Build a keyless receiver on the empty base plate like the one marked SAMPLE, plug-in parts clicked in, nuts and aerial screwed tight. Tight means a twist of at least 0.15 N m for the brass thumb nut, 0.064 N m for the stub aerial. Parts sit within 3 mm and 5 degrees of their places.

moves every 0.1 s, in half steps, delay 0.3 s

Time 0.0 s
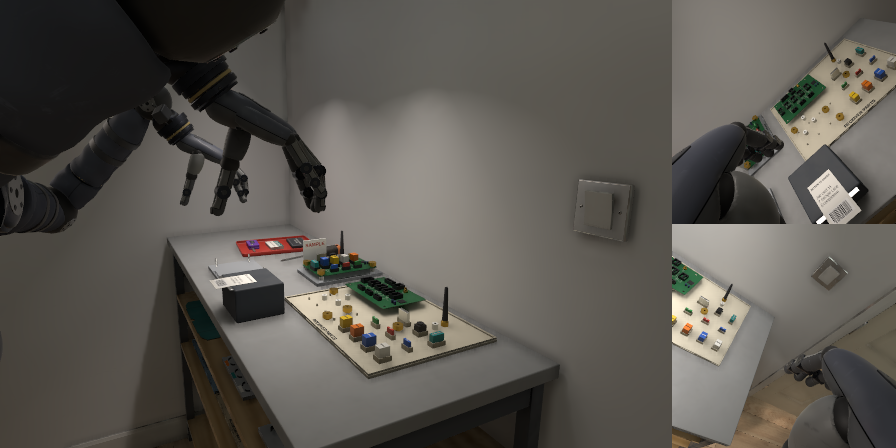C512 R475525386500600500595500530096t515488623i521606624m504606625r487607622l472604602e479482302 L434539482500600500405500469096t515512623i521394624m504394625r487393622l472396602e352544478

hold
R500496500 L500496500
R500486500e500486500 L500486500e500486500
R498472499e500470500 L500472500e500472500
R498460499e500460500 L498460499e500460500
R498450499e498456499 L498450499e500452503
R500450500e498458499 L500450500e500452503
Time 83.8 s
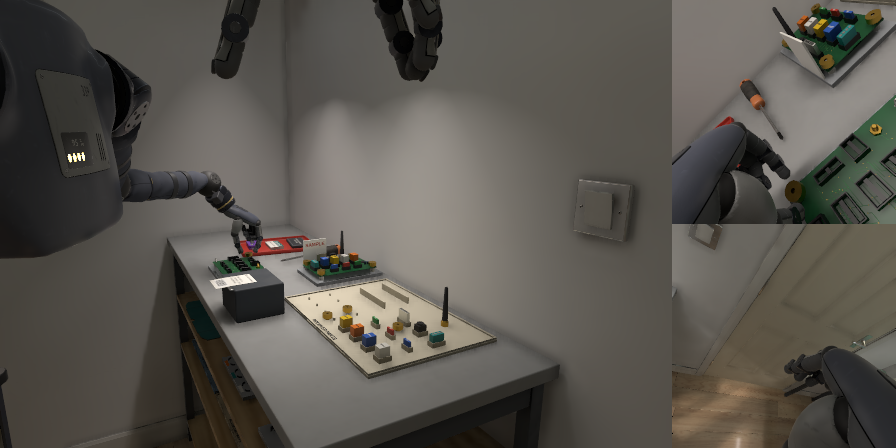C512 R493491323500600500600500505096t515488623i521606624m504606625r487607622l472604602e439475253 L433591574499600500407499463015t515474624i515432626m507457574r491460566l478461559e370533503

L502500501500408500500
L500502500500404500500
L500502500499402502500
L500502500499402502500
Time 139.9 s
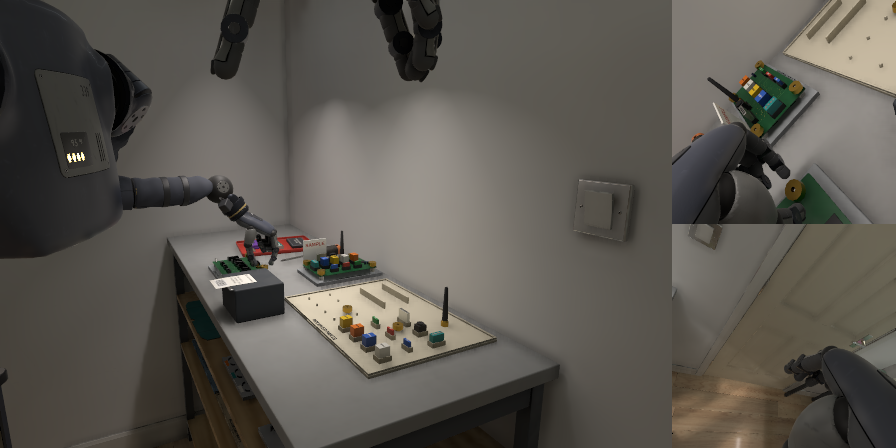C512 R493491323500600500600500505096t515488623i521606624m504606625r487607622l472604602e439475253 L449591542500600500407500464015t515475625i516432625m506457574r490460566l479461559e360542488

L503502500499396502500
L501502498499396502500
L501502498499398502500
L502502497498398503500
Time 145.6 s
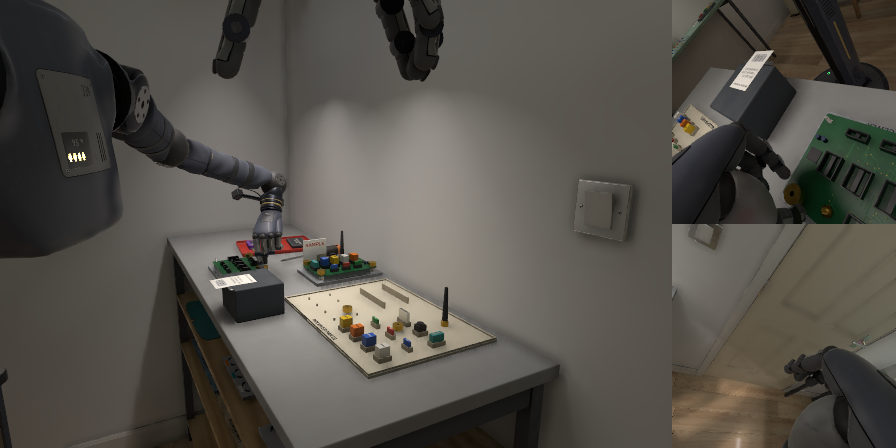C512 R493491323500600500600500505096t515488623i521606624m504606625r487607622l472604602e439475253 L449591541500600500490500600015t515475625i515432626m507458569r490460562l478460556e394513520

L499498502501400498500m500500502r500500501e401538452
L497498500501398498500r500500501e405560436
L497500500500398500500e420568427
L500500500500400500500e440570424
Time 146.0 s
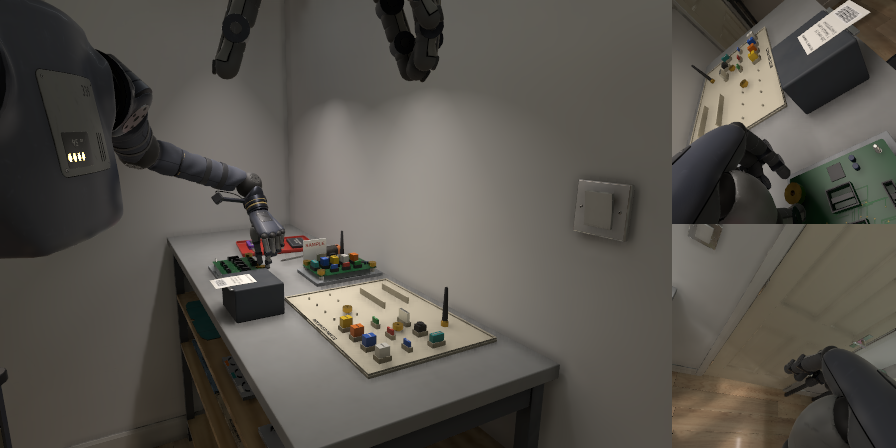C512 R493491323500600500600500505096t515488623i521606624m504606625r487607622l472604602e439475253 L449591541499600500428500569015t515475625i515432626m507457573r490460565l479461559e374518513

L503498500501402498500e464584415
L503500500498404499500e486594412
L503502500498406499500e505582424
L501502498500404500500
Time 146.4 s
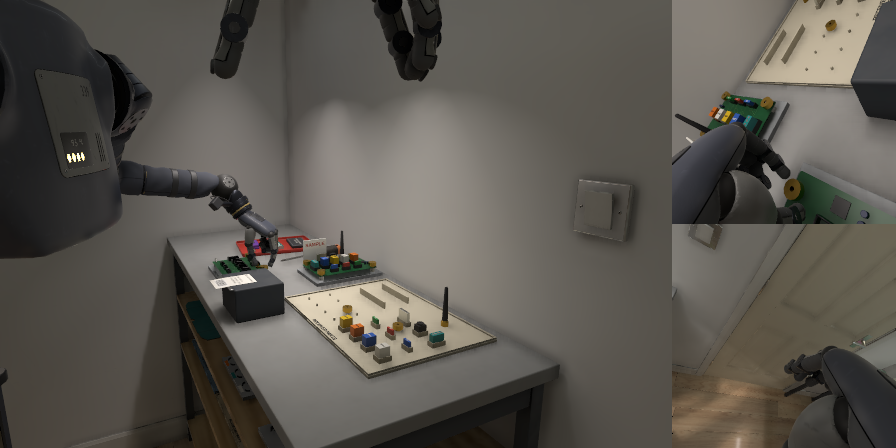C512 R493491323500600500600500505096t515488623i521606624m504606625r487607622l472604602e439475253 L448591542500600500400500500015t515474625i515432626m506457574r490460566l479461559e361534496

L501502498500400503500
L500502500499398502500e573582437
L502502501499396502500
L503504500499396502500
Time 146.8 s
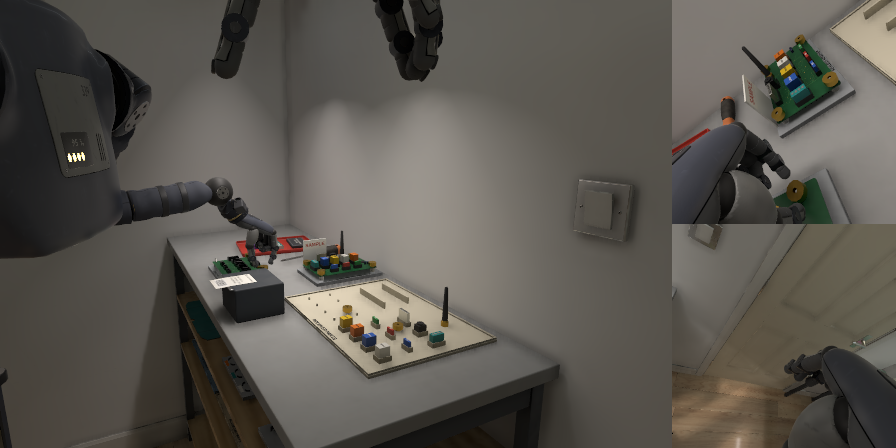C512 R493491323500600500600500505096t515488623i521606624m504606625r487607622l472604602e439475253 L449591542501600500426501433015t515474625i515432626m506457574r490460566l479461559e365551480

L501502498500398503500
L501502498498398503500e615530487
L502504497498400503500
L502510497498422503500
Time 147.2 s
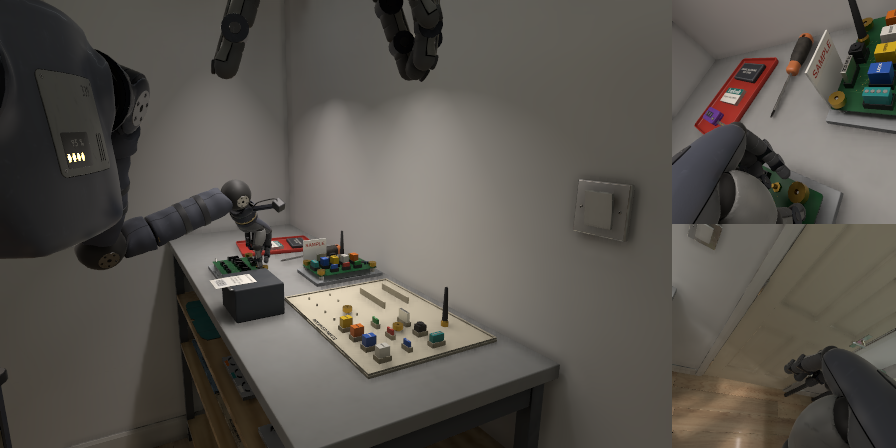C512 R493491323500600500600500505096t515488623i521606624m504606625r487607622l472604602e439475253 L449591542502600500495501400015t515474625i515432626m506457574r490460566l479461559e387565470

L502518497498450503500
L501514498498476503500
L500504500499492502500
L500500500
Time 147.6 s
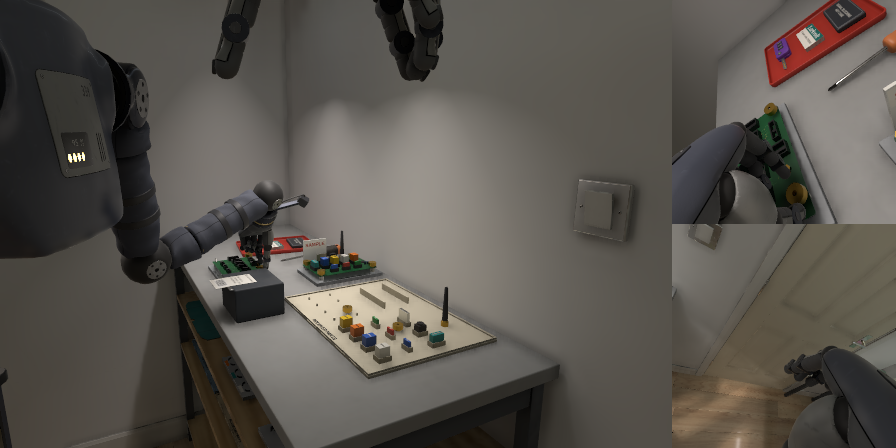C512 R493491323500600500600500505096t515488623i521606624m504606625r487607622l472604602e439475253 L449592542501600501557500418015t515474625i515432626m506457574r490460566l479461559e406568469

Lt500495500i500505500
Lt500493500i501511500
Lt500493499i500506499
Lt500499499i500507499
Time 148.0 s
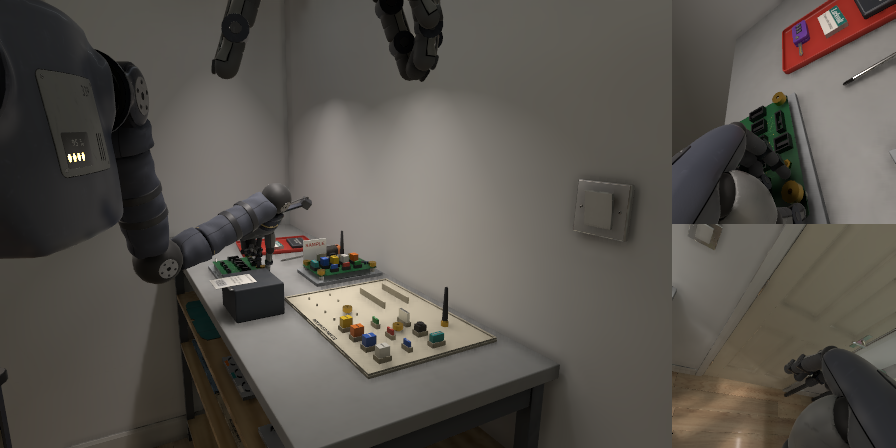C512 R493491323500600500600500505096t515488623i521606624m504606625r487607622l472604602e439475253 L449593542501600500563500422015t515474625i515432626m506457574r490460566l479461559e407568469

Lt500493498i500506498
Lt501488497i502511497m500500497r500500497l500500498
L500500500500506500500t501483495i502513495l501500497
L499500502500542500500m500500497r500500497e448498503
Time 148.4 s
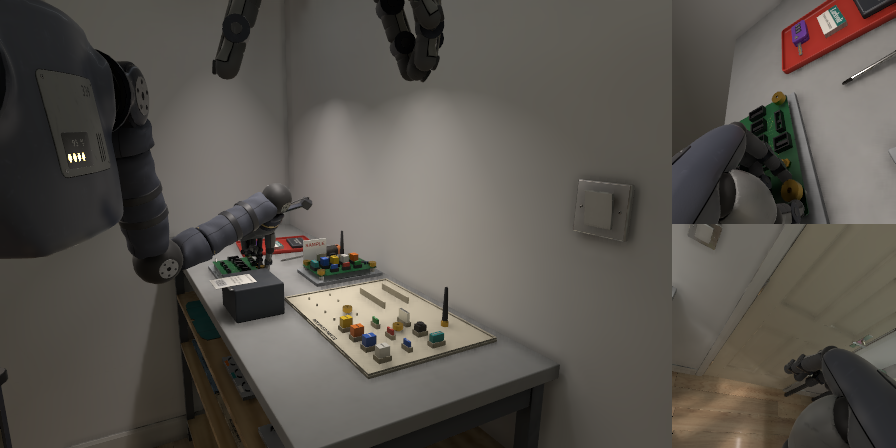C512 R493491323500600500600500505096t515488623i521606624m504606625r487607622l472604602e439475253 L449593542500600500562500422009t515471625i515438626m506456574r490460566l479461559e407568469

L499500502500584500500m500500497r500500497l501499497
L499498502500604500500t502485496m500500497r500500497
L499498502501610498500i502513496m500500497r500500497l500500498e375466523
L502500501501612498500m500500497r500500497l500500498
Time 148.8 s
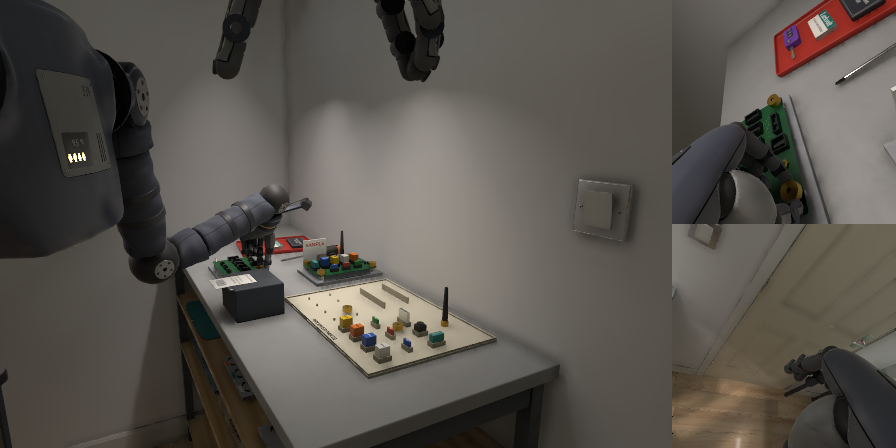C512 R493491323500600500600500505096t515488623i521606624m504606625r487607622l472604602e439475253 L449594542500600500551500414007t514470624i515439625m506456571r490460563l479461557e403568469

L503498500501610498500
L501498498500608497500t501487496m500500497r500499497l500499498
L501500498498606499500
L502498497498600499500m500500497l500499498
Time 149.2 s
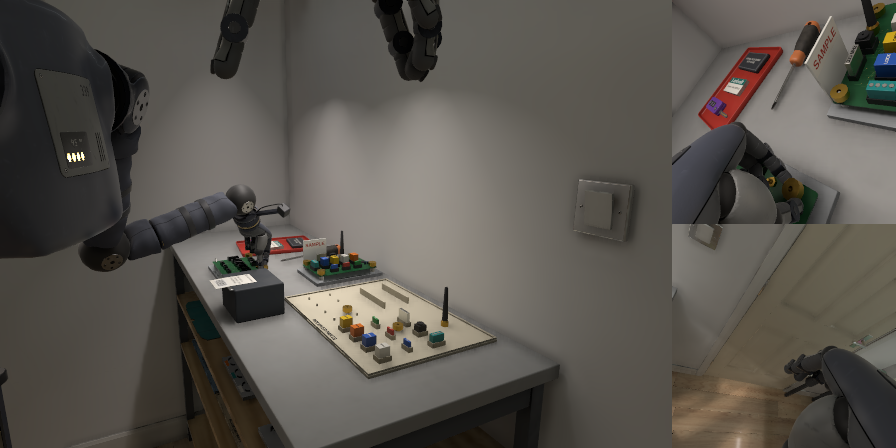C512 R493491323500600500600500505096t515488623i521606624m504606625r487607622l472604602e439475253 L448594542499600500473500404006t515469624i515439625m506456568r490460560l479460554e377561473

L501498496498594499500m500499498r499499499e480420570
L501500496498594499500
L500498497500594497500
L498498496498596499500t502489497m500500499r500498499l500499500
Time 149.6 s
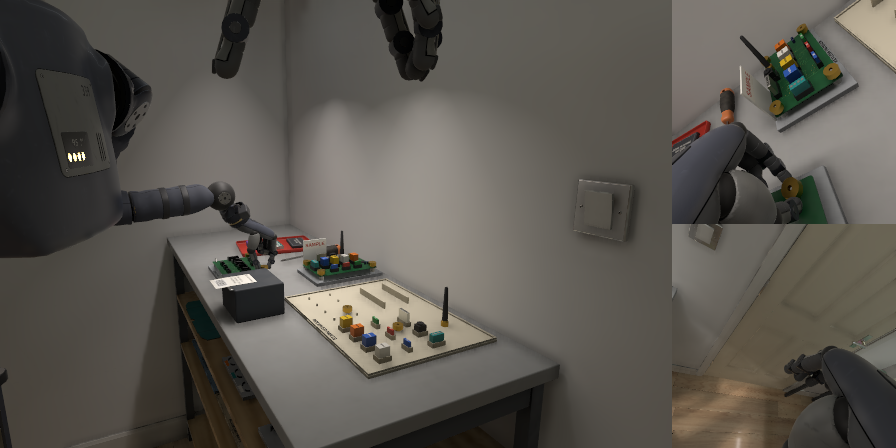C512 R493491323500600500600500505096t515488623i521606624m504606625r487607622l472604602e439475253 L449594542499600500409499459006t514468624i515437626m506456564r490459557l479459551e360538492

L499500494498604499500
L499500494498610499500
L498500493499610502500
L496500495499610502500
